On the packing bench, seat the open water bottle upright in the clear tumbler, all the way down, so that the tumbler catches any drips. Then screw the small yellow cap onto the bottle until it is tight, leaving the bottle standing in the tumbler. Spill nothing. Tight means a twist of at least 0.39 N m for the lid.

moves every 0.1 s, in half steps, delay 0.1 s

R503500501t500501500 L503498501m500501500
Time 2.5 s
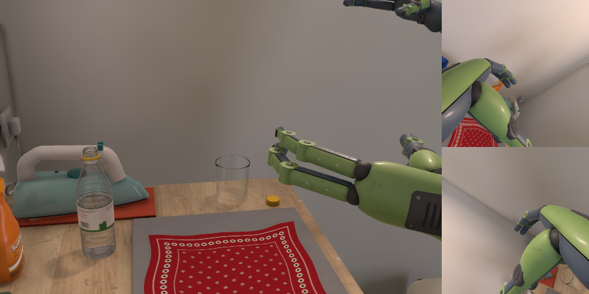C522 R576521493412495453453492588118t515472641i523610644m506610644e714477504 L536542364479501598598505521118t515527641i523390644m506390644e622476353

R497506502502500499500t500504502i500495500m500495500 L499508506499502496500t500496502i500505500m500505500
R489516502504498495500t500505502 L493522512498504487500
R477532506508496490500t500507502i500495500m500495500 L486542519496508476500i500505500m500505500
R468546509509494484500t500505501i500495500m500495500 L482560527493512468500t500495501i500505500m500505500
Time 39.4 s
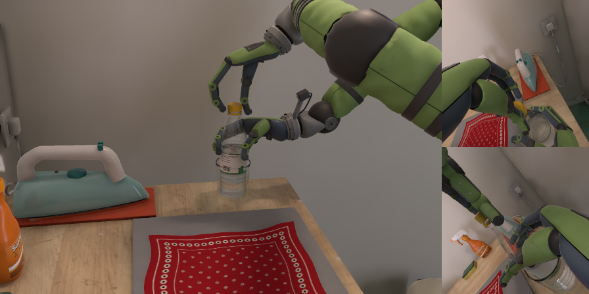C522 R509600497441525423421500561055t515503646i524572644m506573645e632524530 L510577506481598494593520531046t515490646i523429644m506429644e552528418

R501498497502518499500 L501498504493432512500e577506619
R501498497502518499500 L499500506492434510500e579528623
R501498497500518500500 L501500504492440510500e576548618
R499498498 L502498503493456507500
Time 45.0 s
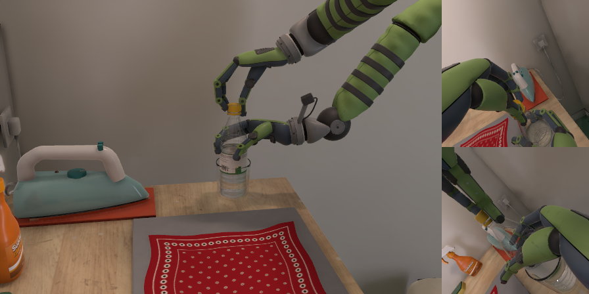C522 R508600497427526436434500575049t515507648i523572644m505572645e629519520 L511577505466594497594534507025t515476647i524439644m506434645e585497425

L502496492502548499500
L502496492502548499500
L500498493502550499500
L501498494500550500500
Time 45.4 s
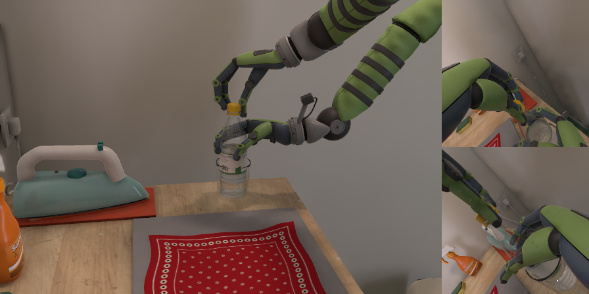C522 R507600497427526436434500575049t515508648i523572644m505572645e629519520 L511578505467594507592533480025t515476647i524439643m506433645e584492414

L502500496500548500500
L502502496500548500500
L502504496500548500500
L502506496502548499500
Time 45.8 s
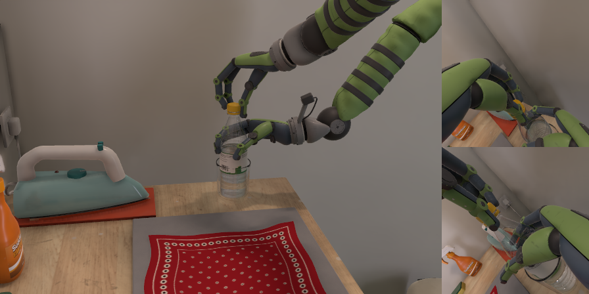C522 R508600497427526437434500575049t515508648i523572643m505572645e629519520 L512578505471594516582534454024t516475647i524439644m506433645e583490405

Rt501518501i498483497m501493498 L501504494502548499500
L498504494500548500500t501473498i497515494m500515493
L498504494500550500500
L497502492500550500500i498511496m500516493
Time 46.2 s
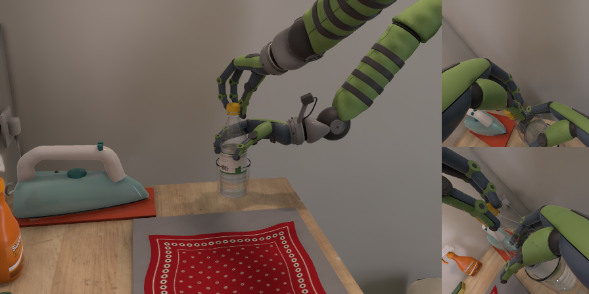C522 R507600497427526437434500575049t515508648i523572644m506572645e629519520 L513578505477594524565534432018t516471647i523445642m505433645e580489398

L497502492500550500500
L494500492500544500500t499476496i499508497m501520492
L494500494500538500500t499477496i499505499m500521492
L494498494502528499500
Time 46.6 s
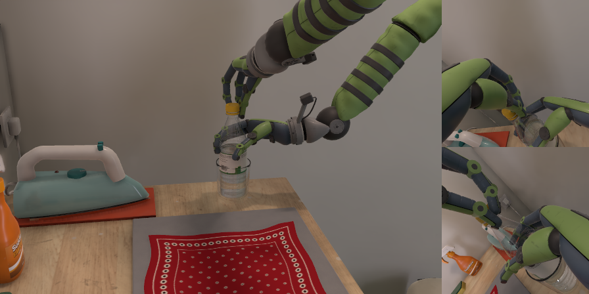C522 R507600497427526436434500575049t515508648i523572644m506572645e629519520 L513579505485594530543533416006t518464647i522452639m506435644e577491394

L493498493502518499500t500476495i498512496m499513497
R506500508 L496498493500510500500t500477495i498515495m500512498
Lt500477495m500511497
Lt501477494i497518493m500511496
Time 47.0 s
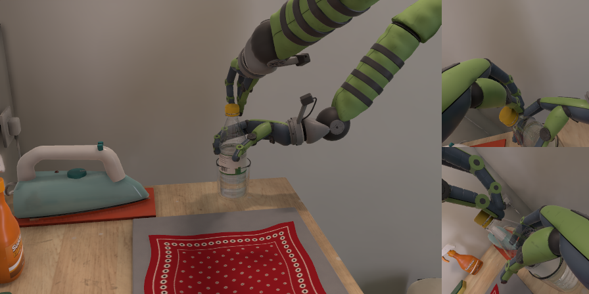C522 R507600496428526436434499575049t515508648i523572644m507571645e629519520 L513579504489594532534534412000t517458646i523450642m505446643e575492394

L497500495500500500500t501476494i496518493m500511496
Lm500512496
Lt503476494i494519492m500513496
L498492497t503479495i495516493m500512496
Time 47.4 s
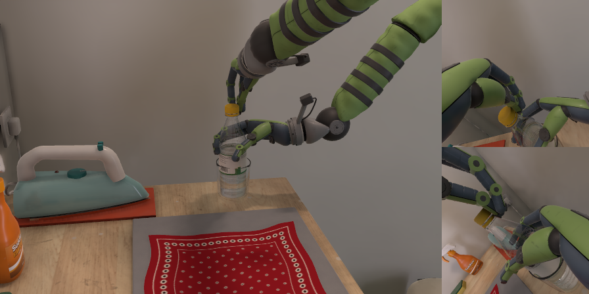C522 R507600496428526436434499575049t515508648i523572644m507571645e629519519 L513579505489594532533534412000t514454645i524453643m506448643e574492394

L506476501t502498500i499503497m500500498
L509458506499496503500t502524502i502484500m500487500
Ri498482496m499495498 L508442504499490503500t501534501i501476501m500481501
L501444502500480500500t501534500i502480501m500484500
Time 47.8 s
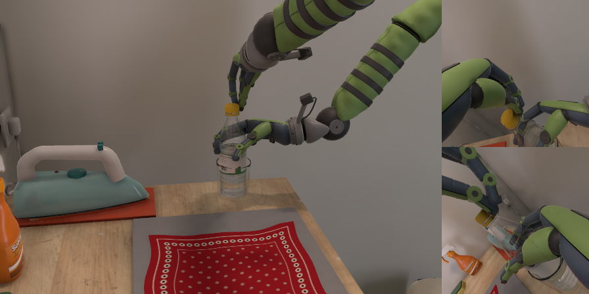C522 R507600497427526436434499575049t515508648i523572644m507571645e629519520 L514575505489594531534534412007t515465647i523445643m506441643e577491395

L498464501500470500500t500522499i500488501m500489500
L497484499500460500500t500508499i499495500
L499496498500456500500t500502500
L500500500500454500500t500499500
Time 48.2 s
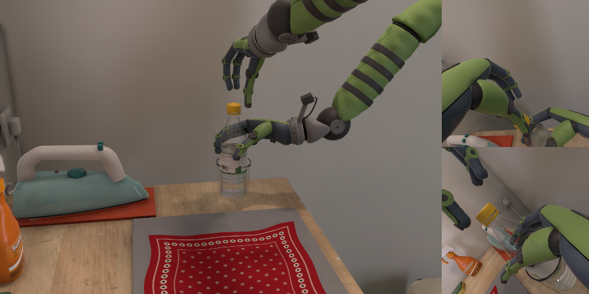C522 R507600497427526436434500575049t515508648i523572644m506571645e629519520 L513569505483594529550533420051t515493646i523427644m506427644e586486399

L500500500498456501500
L500502500498456501500
L497498499498456501500
L497496499499456503500
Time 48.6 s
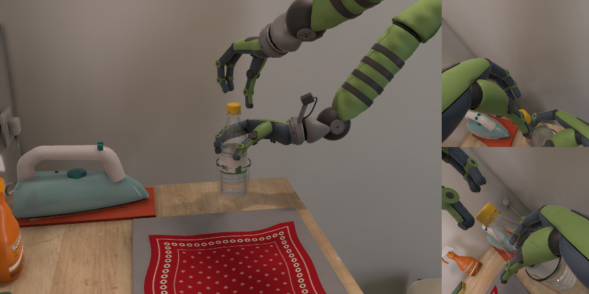C522 R508600497427525436434500575049t515508648i523572644m506571645e629519520 L512570505477595523570533436051t515492646i523426644m506427644e601483413

L498492501498462504500
L500492500499472503500
L500494500499484503500
hold
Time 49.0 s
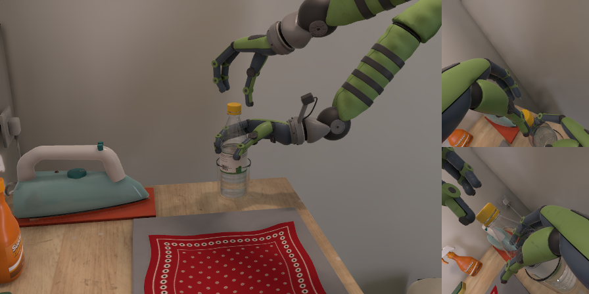C522 R508600497427525436434500575049t515508648i523572644m506571645e629519520 L511569505472594518581533452051t515492646i523426644m506427644e623490435

hold
hold
hold
hold
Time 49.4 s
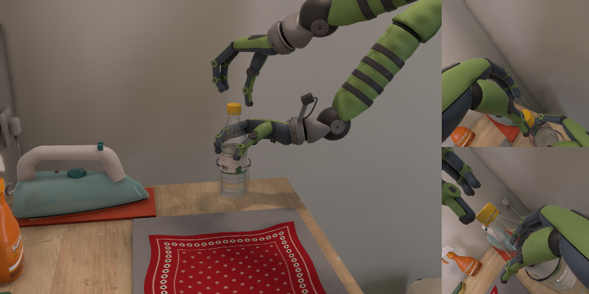C522 R508600497427525436434500575049t515508648i523572644m506571645e629519520 L511569505471594517582534454051t515492646i523426644m506427644e625492438

L502500499500508500500
L501502497500516500500
L498504494500526500500
L498506494500534500500
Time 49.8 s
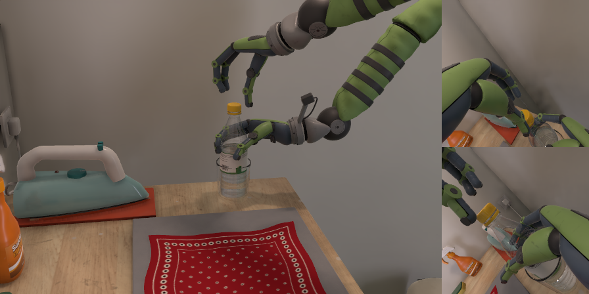C522 R508600497427525436434500575049t515508648i523572644m506571645e629519520 L511570505472594518579533449051t515492646i523426644m506427644e621489434

L497502495500538500500
L497496495502540499500
L498494497502540499500
L498496497503542501500
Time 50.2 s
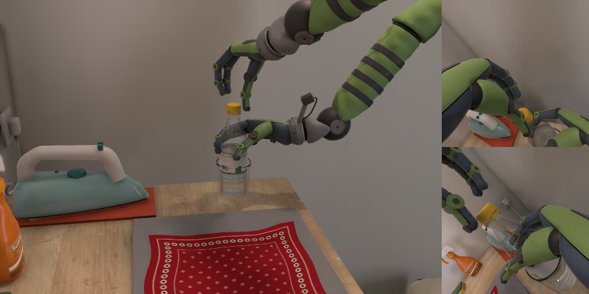C522 R508600497427525437434500575049t515508648i523572644m506571645e629519520 L511571504477594523566533432051t515492646i523426644m506427644e601484414

L498500497503542501500e407524422
L497504495502542499500
L496510498502542499500
L498522497502540499500
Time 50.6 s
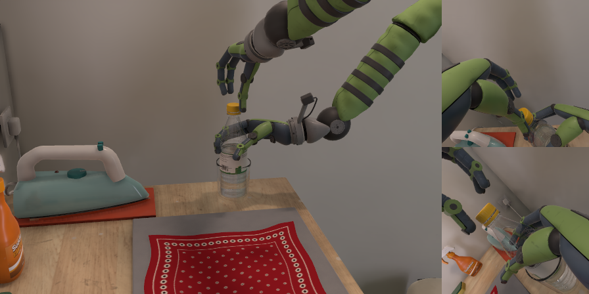C522 R507600497427526437434500575049t515508648i523572644m506571645e629519520 L510572504483594529547533418051t515492646i523426644m506427644e585487400

L498530494502532499500
L500530493502522499500e451528477
L504520495e469520487
hold
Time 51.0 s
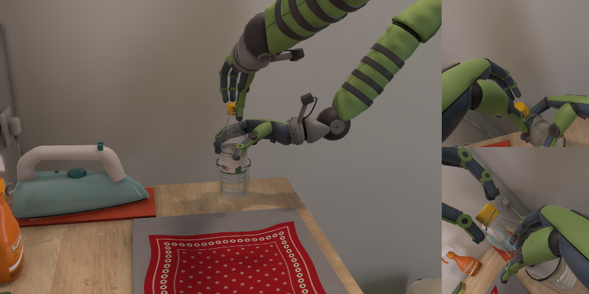C522 R507600497427526436434500575049t515508648i523572644m506571645e629519520 L510577504489594532531534411051t515492646i523426644m506427644e575492395

hold
hold
hold
hold
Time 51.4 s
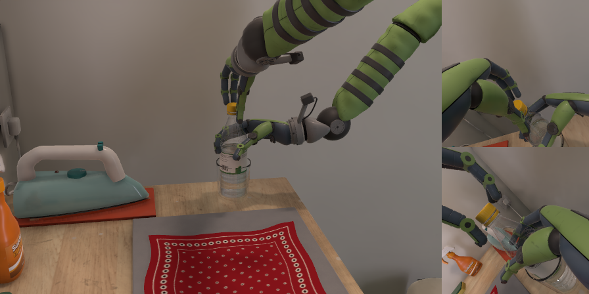C522 R508600497427526436434500575049t515508648i523572644m506571645e629519520 L510577503490594532530534411051t515492646i523426644m506427644e573493393

hold
L503498501
L504498502
hold
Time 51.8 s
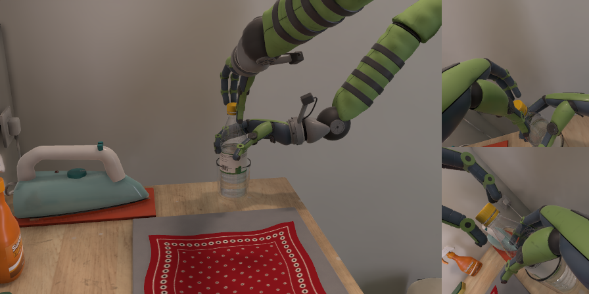C522 R507600497427525436434500575049t515508648i523572644m506571645e629519520 L510577503490594532530534411051t515492646i523426644m506427644e573493393

hold
hold
L502500499t500495500i500505500m500505500
L501500497
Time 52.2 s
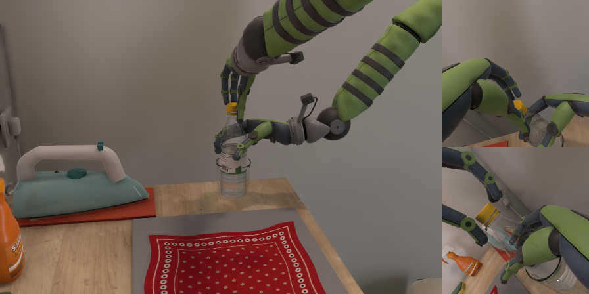C522 R508600497427525436434500575049t515508648i523572644m506571645e629519520 L510577504490594532530534411051t515492646i523427644m506427644e574493394

Lt500495501i500505500m500505500
Lt500495500i500505500m500505500
Lt500495500i500505500m500505500
Li500505500m500505500
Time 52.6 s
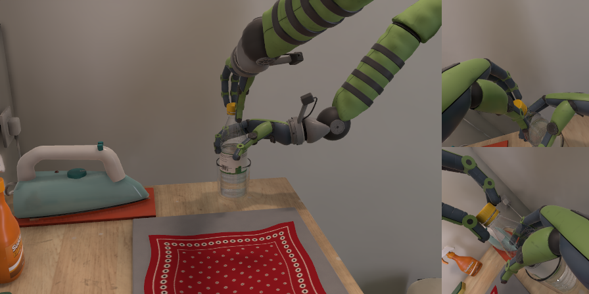C522 R507600497427525436434500575049t515508648i523572644m506571645e629519520 L510578503490594532530534411037t515485647i523434644m506434644e573493394

Lt500502500i500505500m500501500
Lt500490501i500507498m500504498
Lt501477500i499513495m500507496
L502500499t501470499i498514494m500509496
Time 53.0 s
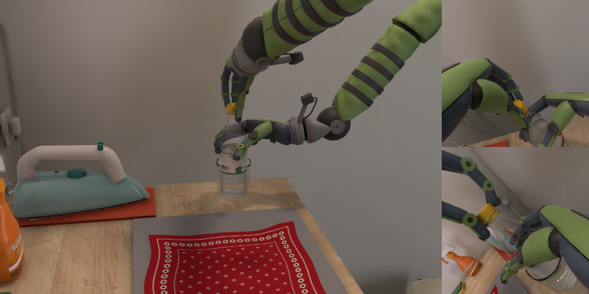C522 R508600497427525436434500575049t515508648i523572644m506571645e629519520 L510578504490594532530534411031t515482647i523437644m506435644e573493393

Lt501480500i498512495m500507497
L500500500500502500500t501483500m500509497
L502500499500508500500t501480499i498514494m500510496
L502502499500516500500t501476499i498516494m500511496
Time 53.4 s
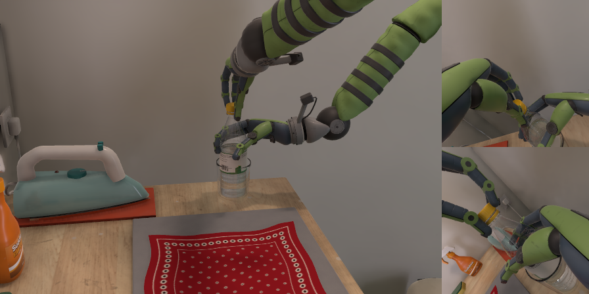C522 R507600497427526436434500575048t515508648i523572644m506571645e629519520 L510578504490594532530534411027t515478647i523437644m506435644e573493393

L502504499500520500500t502473498i497518493m500512495
L502504499500522500500
L502506499498522501500
L502506499498524501500t500475498
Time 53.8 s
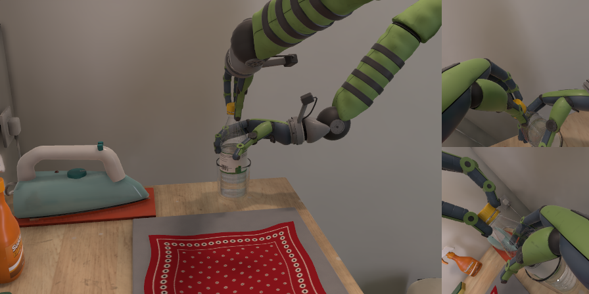C522 R507600497427525437434500575048t515508648i523572644m506572645e629519520 L511578503494594533519534408026t516477647i523437643m506435644e571495393

L502506499500524500500
L502506499500524500500
L501506497500524500500
L500506500500522500500
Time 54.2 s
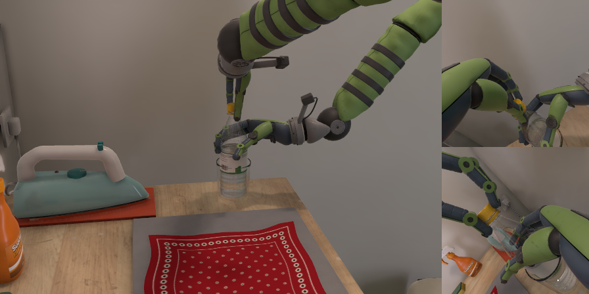C522 R508600497427525437435500576049t515508648i524572644m506572645e629519520 L510578503498594534506534406026t518476647i523437644m505435644e568498394

L502506499499516498500
L503506501499510498500t496476498m501512496
hold
hold
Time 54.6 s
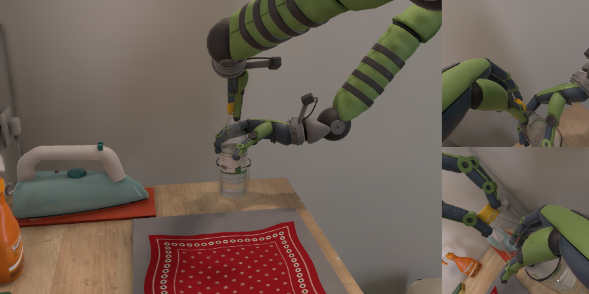C522 R508600497427525437435500576049t515508648i524572644m506572645e629519520 L510578503501594534499534406025t518476647i522437644m505435644e566500395

hold
L502506499498510501500
L502506499498518501500
L502506499500522500500t495476498
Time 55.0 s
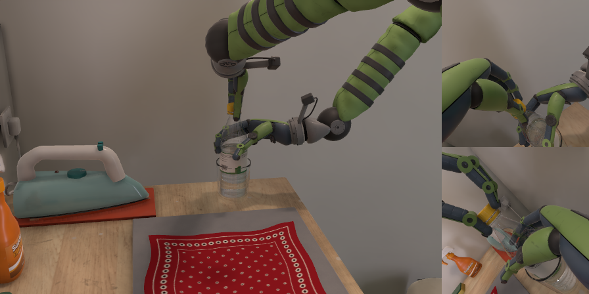C522 R508600497426525437435500576049t515508648i524572644m506572645e629519520 L510578503502594534496534406025t518476647i522437644m505435644e566500395

L502506499500522500500
L502506499500518500500
hold
Lt494477498
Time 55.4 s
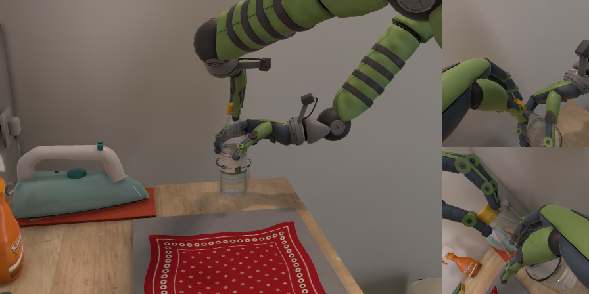C522 R507600497426525437435499576048t515508648i524571644m506572645e629519520 L510578503505594534486534407025t518476647i522437644m505434644e563503397

hold
hold
L503506498498508501500
L503506498498514501500t493477498
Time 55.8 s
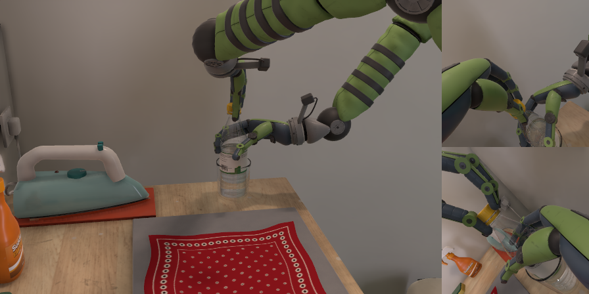C522 R507600497426525437435500576048t515508648i524571644m506572645e629519520 L510578503506594534485534407025t517476647i522437644m505434644e563503397

L502506499497518499500
L502506499499520498500
L502506499499520498500
L501506497500520500500
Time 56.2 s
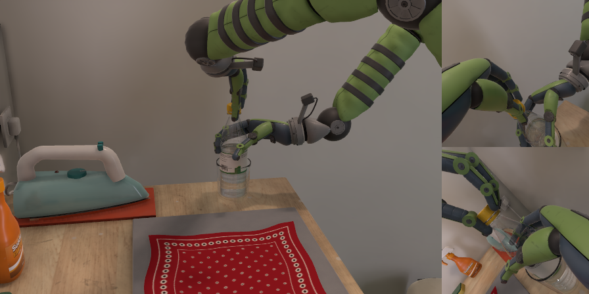C522 R507600497426525437435499576048t515509648i524572644m506572645e629519520 L511578503509594533477534409023t514474647i522440642m506433645e561506399

Li499511496m500515494
hold
hold
L503498501500500500500
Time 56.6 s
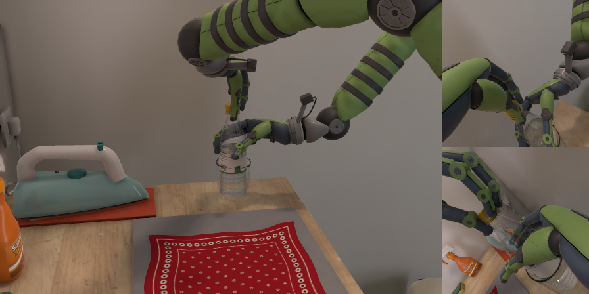C522 R507600497427526437434500576048t516509648i524572644m506572645e629519520 L511579503511594532471534411021t513473647i523443642m506433645e559508400

hold
Lt498479498i499508497m500516493
hold
L503498501500500500500
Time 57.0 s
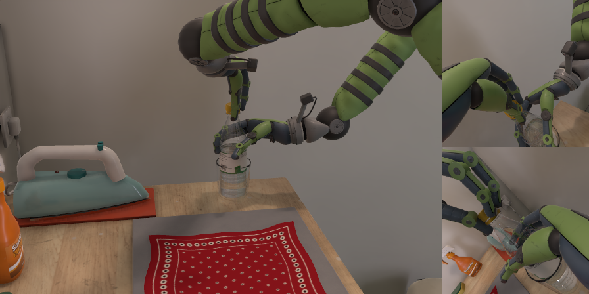C522 R507600497427526437434500575048t516509648i524572644m506572645e629519520 L511578503511594532472534410020t513473647i523443642m505433645e559508400

hold
hold
hold
L503498501500500500500t499479498i498506498
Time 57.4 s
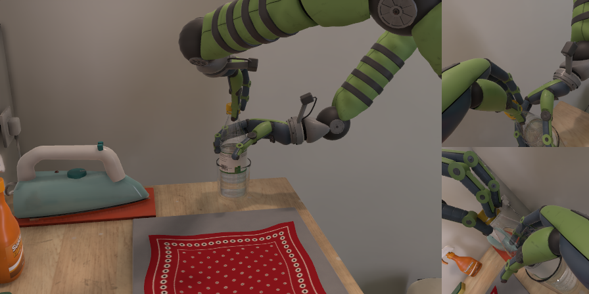C522 R507600497427526437434500575048t515509648i524572644m506572645e629519520 L511578503511594532472534410020t513473647i523444642m505433645e560508400

hold
hold
hold
L502498499
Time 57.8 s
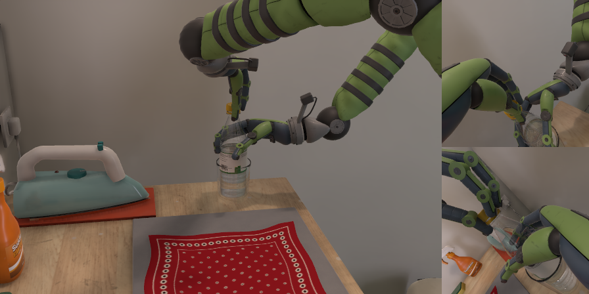C522 R507600497427526437434500575048t515509648i524572644m506572645e629519520 L511578503511594532472534410020t513473647i522443642m505433645e560507400

Lt500488499i499504498m501510496
Lt500499500i500501500m500501500
Lt500501500i500499500m500499500
Lt500501500i500499500m500499500
Lt500501500i500498499m500498499
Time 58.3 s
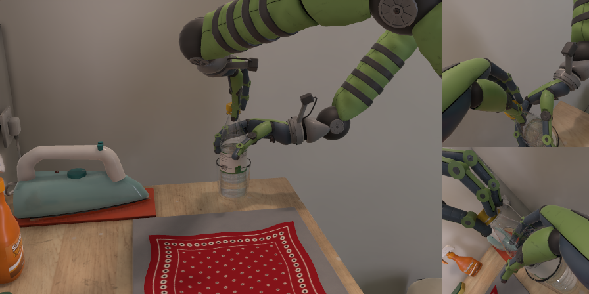C522 R507600497427526436434500575048t515509648i524572644m506572645e629519520 L511578503511594532472534410024t513475647i523442643m505431646e560507400

Lt499502500i500498499m500498499
Lt500512500i500490501m500493499
Lt501517499i500486501m501493499
Li500488502m501497500
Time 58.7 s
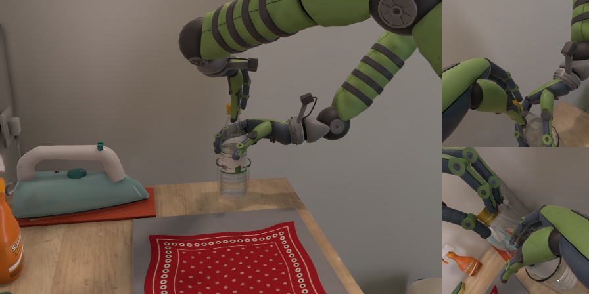C522 R507600497427526436434500575048t515509648i524571644m506572645e629519520 L511578503511594532472534410037t513482647i523435643m505426644e560508400

Lt501506499i500496501m501502500
L501498502500496500500t501500500m500504500
L499500503501484502500
L498498504499470503500t500499500
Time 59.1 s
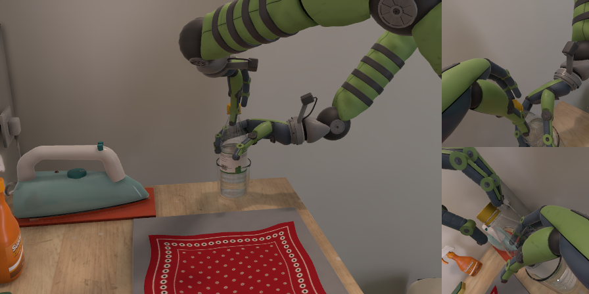C522 R507600497427526436434500575048t515509648i524571644m506572645e629519520 L511578503511594532473534410049t515491646i523428644m506427644e560508400

L499496503499462503500
L501494502500458500500
L501494502500458500500
L503494501500458500500
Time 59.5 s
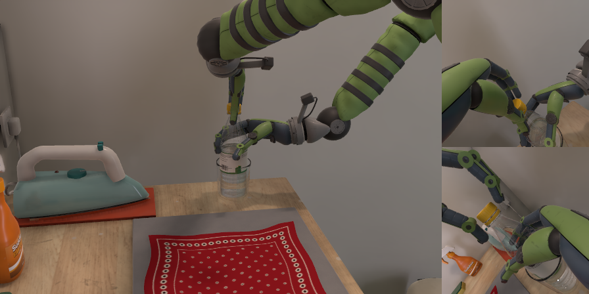C522 R508600497427526436434500575048t515509648i524571644m506572645e629519520 L510578504503594534494534406048t515491646i523428644m506427644e564502396

L506494501500458500500
L506496498500458500500
L507498500500458500500
L506498498499466503500
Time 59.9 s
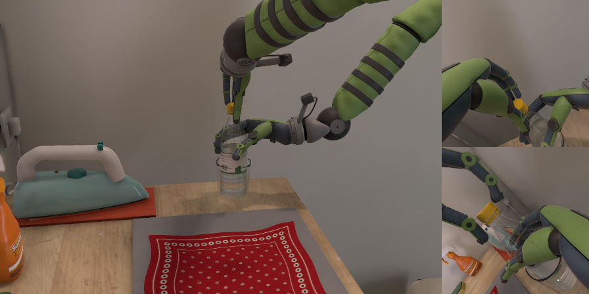C522 R507600497427526436434500575048t515509648i524571644m506572645e629519520 L510578504495594533519534408048t515491646i523428644m506427644e569497394

L506498498499480503500
hold
L502498499500498500500
L503500501
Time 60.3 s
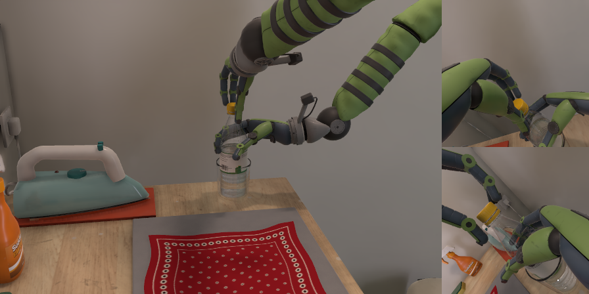C522 R507600497427526436434500575048t515509648i524571644m506572645e629519520 L510578503490594532530534411048t515491646i523428644m506427644e572494393

hold
hold
L504498502t500499500i500502500m500503500
Lt500496500i500505500m500506500
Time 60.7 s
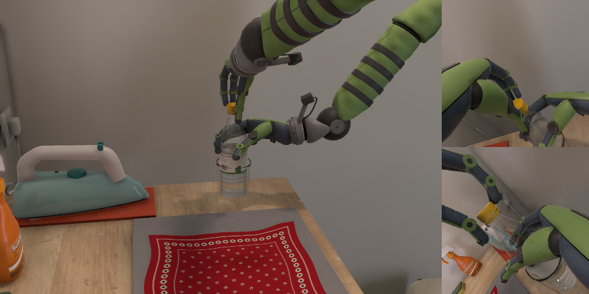C522 R507600497427526437434500575048t515509648i524571644m506572645e629519520 L510578503490594532530534411048t515491646i523428644m506427644e572494393

L504498502t500496500i500505500
Lt500496500i500505500m500506500
L503498501t500495500i500505500m500506499
Lt500495500i500505500m500506499
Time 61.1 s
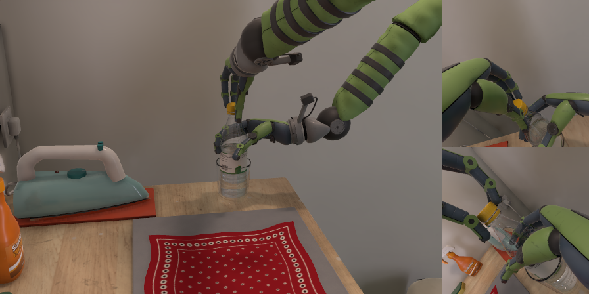C522 R507600497427526437434500575048t515509648i524571644m506572645e629519520 L510578504490594532530534411037t515486646i523434644m506435644e572494393

Lt500499500i500501500m500501500
Lt500490501i499507497m500504498
Lt501477501i498513495m500508497
Lt502468499i498518493m500511495
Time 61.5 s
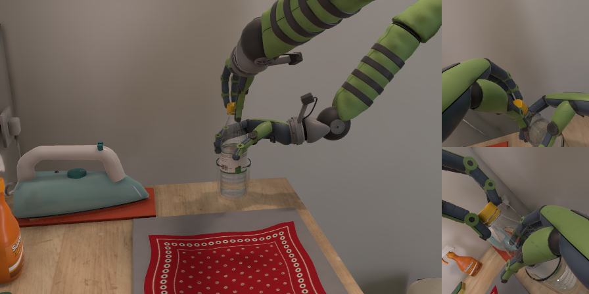C522 R508600497427526436434500575048t515509648i524571644m506572645e629519520 L510578504490594532530534411032t515483647i523436644m506436644e572494393

Li498518493
Lt502473498i498520493m500513495
L502498499500506500500
L500500500500514500500
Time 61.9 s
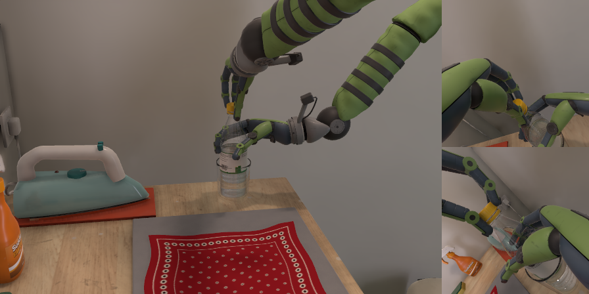C522 R507600497427526436434500575048t515509648i524571644m506572645e629519520 L510578504490594532530534411027t515478648i524437644m506436644e572494393

L500500500500518500500
L499502498500520500500
L501502497500522500500
L501502497500522500500
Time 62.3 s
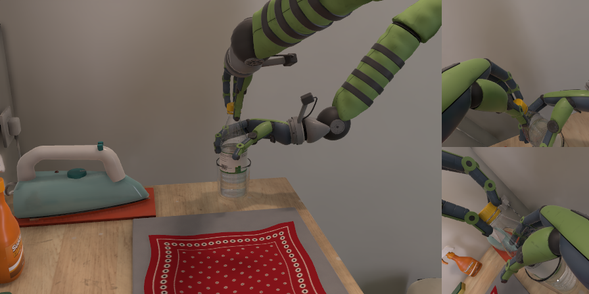C522 R508600497427526437434500576048t515509648i524571644m506572645e629519520 L510578504493594533520534408026t516478648i524437644m506437644e570495393

L502504499500522500500
L500504500500522500500
L500504500500522500500t497474498
L500504500500522500500
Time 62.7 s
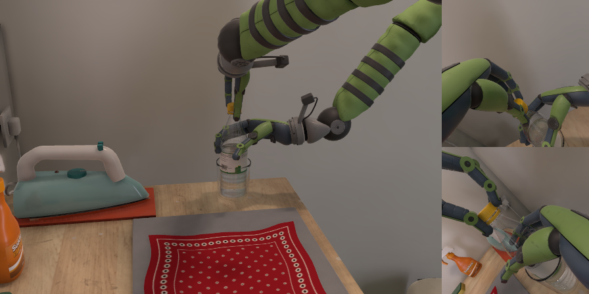C522 R508600497427525437435500576048t515509648i524572644m506572645e629519520 L510578504497594534508534406026t519478648i524436644m505437644e567498393

L502504499498522501500
L502504499498522501500
Lt494474498
L502504499499510498500
